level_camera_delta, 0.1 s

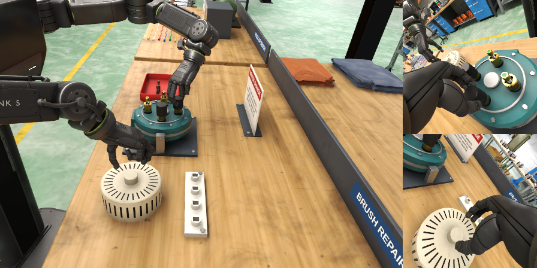R -130 436 516, 0 100 0, 91 0 41, 46, tips 12 10 104, 20 68 105, 6 69 105, -9 33 56, -18 32 50. L -40 421 800, 0 100 0, 56 0 83, 23, tips 13 -22 104, 20 -57 105, 5 -57 105, -9 -36 47, -18 -35 43. Base. Camera 1435, 4 56 83, 100 -7 0

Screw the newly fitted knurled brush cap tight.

R500500500t500500500i500500500m500500500r500500500l500500500 L499501500500526501485t499488497i499507498m500508497r500500500l500500500 B500500500
